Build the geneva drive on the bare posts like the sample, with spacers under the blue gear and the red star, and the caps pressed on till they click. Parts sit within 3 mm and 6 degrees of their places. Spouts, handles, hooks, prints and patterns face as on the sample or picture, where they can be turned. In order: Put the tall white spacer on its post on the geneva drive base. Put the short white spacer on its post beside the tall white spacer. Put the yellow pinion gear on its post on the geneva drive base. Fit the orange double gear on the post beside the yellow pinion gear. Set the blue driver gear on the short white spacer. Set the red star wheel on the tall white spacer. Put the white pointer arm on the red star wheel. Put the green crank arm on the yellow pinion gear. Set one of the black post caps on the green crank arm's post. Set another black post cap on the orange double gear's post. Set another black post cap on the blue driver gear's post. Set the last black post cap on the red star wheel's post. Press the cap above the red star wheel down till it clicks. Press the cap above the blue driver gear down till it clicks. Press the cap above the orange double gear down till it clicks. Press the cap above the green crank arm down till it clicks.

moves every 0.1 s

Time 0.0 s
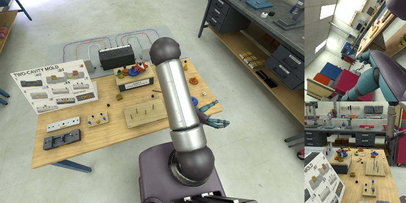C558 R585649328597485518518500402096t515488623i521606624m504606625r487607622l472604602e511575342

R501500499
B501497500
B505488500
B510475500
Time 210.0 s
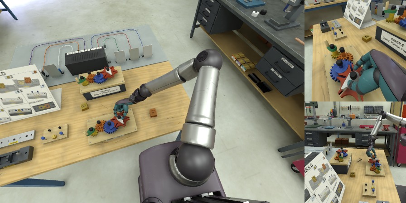C558 R451688341472574439409500542016t515525624i515569625m506543574r490540566l478539560e554591350

Ri500496500
Rt500504500i500496500
Rt500504500i500496500
Ri500495500
Rt500499500i500495500
Rt500504499i500496499
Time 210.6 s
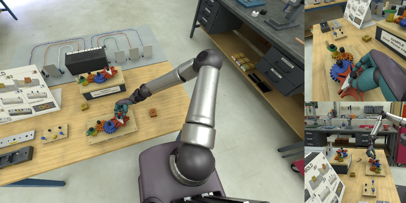C558 R451688342472574439409500542007t515530624i515562626m506543574r490540566l478539560e554591350

Rt500509497i501492497m500500498r500500498l501500498
Rt501514496i502488496m500500497r500500497
Rt501512496m500500497l501501497
Rt501512496i502488496m500500497r500500497
R501498500t501512497m500500497r500500497l501500498
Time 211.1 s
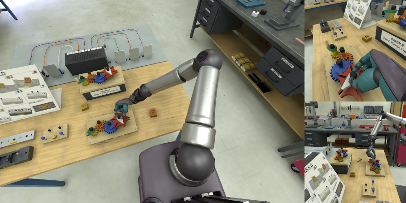C558 R451688341472574439409500542006t515532624i515562625m506544570r490540562l479540556e554591350

Rm500500497r500500497l500500498
R501497500
Rm500500497r500500497l500500498
hold
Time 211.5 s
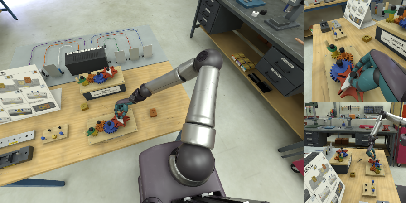C558 R451688342472574439409500542006t515532624i515562625m506544567r490540559l479540554e554591350

R501498499m500500497r500501497l500501498
hold
Rm500501497l500501498
Rt501509497i501491497m500501499
Rt500503499i500497499m500500501l500500501
R501497500t500499500i500501500r500500501
Rt500497500i500503500
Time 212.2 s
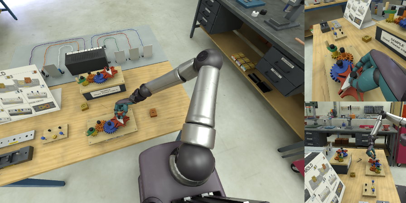C558 R451688341472574439409500542008t514531624i515563625m507544565r490541557l478541552e554591350

R501496500t500495500i500504500
R501494499t501483500i500516500m500500502r500499504l500500502
R501489499t501475500i500524500l500500503
R505476500501502500500m500500506l501498505
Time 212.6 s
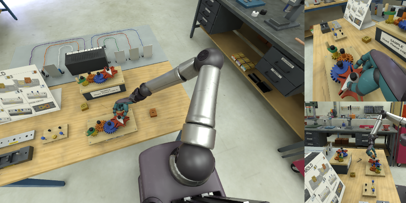C558 R451686342472574439409500542031t515516625i515579626m507544566r490540561l478541555e554589349

R512462503502504499500m500500506r500500502l501499504
R528454509505508497500m500500506r500500502l501499503e521448470
R542456514507513496500r500500502e530444460
R552468518509516494500r500500502e535452457
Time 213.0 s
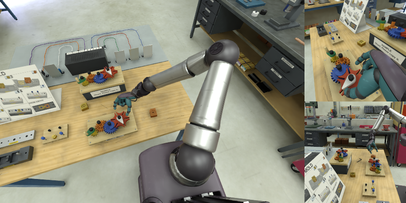C558 R458673345469578445413500549047t515504624i515589625m507544573r491540563l479539559e561574341

R554482519509517494500r500500502l500500501e535465460
R543492515507513495500
R528497510505509497500r500500501
R514499505
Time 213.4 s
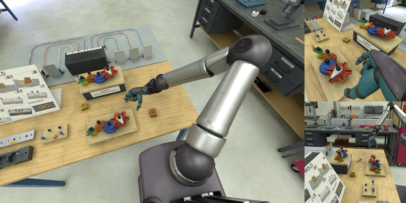C558 R473668351466584458422500563048t515504624i515589625m507544574r491540565l479539560e570565330

R505500501501502499500
hold
hold
hold
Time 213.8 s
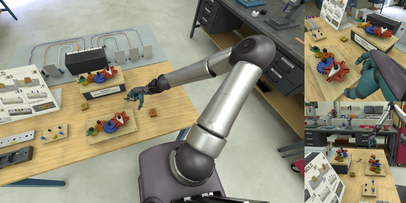C558 R474669351466585459424500564048t515504624i515589625m507544574r491540565l479539560e571565329

hold
hold
hold
hold
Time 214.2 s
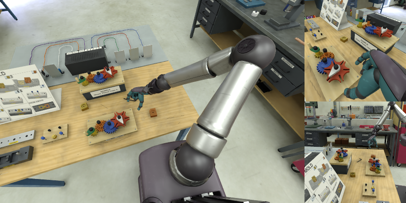C558 R474669351466585459424500564048t515504624i515589625m507544574r491540565l479539560e571565329

hold
hold
hold
hold
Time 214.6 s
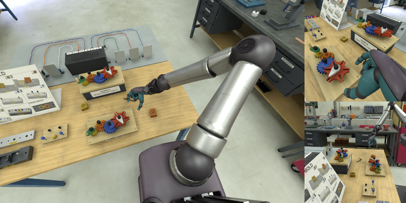C558 R474669351466585459423500564048t515504624i515589625m507544574r491540565l479539560e571565329

done
